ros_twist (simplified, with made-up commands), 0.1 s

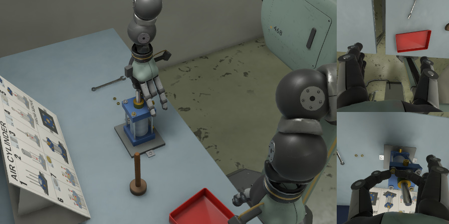R 490 -194 157, 0 0 -100, -18 98 0, 6, tips 0 -13 129, 23 80 144, 0 11 131, -23 84 143. L 537 401 340, 0 0 -100, 0 -100 0, 126, tips 0 76 145, 23 -74 147, 0 -74 147, -23 -74 147. Base. Camera 866 606 996, -35 -60 -72, -88 47 4

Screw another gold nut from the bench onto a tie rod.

right_twist: {linear: {x: 0.004, y: 0.003, z: -0.002}, angular: {x: 0.00, y: 0.01, z: 1.83}}
right_gripper: {position: 0.008}
right_thumb: {thumb_x: 0.000, thumb_y: 0.000, thumb_z: 0.000}
right_index: {index_x: 0.000, index_y: 0.000, index_z: 0.000}
right_middle: {middle_x: 0.000, middle_y: 0.000, middle_z: 0.000}
right_ring: {ring_x: 0.000, ring_y: 0.000, ring_z: 0.000}
left_twist: {linear: {x: 0.000, y: 0.000, z: 0.000}, angular: {x: 0.00, y: 0.00, z: 0.00}}
left_gripper: {position: 0.126}
left_thumb: {thumb_x: 0.000, thumb_y: 0.000, thumb_z: 0.000}
left_index: {index_x: 0.000, index_y: 0.000, index_z: 0.000}
left_middle: {middle_x: 0.000, middle_y: 0.000, middle_z: 0.000}
left_ring: {ring_x: 0.000, ring_y: 0.000, ring_z: 0.000}
cmd_vel: {linear: {x: 0.000, y: 0.000}, angular: {z: 0.00}}
